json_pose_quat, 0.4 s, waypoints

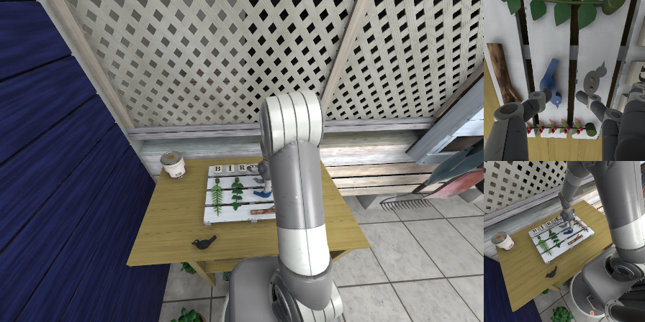R 540 -5 88, -2 0 -100, 100 -3 -2, 44, tips 0 -35 177, 30 121 160, 0 32 178, -30 124 157. Base. Camera 24 152 809, 70 -4 -71, -6 -100 0
{"arm": {"position": [0.540, -0.005, 0.088], "rotation": [0.007, -0.718, -0.696, 0.009], "gripper": 0.044, "thumb": [0.000, -0.035, 0.177], "index": [0.030, 0.121, 0.160], "middle": [0.000, 0.032, 0.178], "ring": [-0.030, 0.124, 0.157]}, "base": [0.000, 0.000, 0.000]}

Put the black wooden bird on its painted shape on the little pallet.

{"arm": {"position": [0.502, 0.040, 0.103], "rotation": [0.001, -0.527, -0.850, -0.001], "gripper": 0.047, "thumb": [0.000, -0.036, 0.177], "index": [0.030, 0.124, 0.158], "middle": [0.000, 0.035, 0.178], "ring": [-0.030, 0.125, 0.157]}}
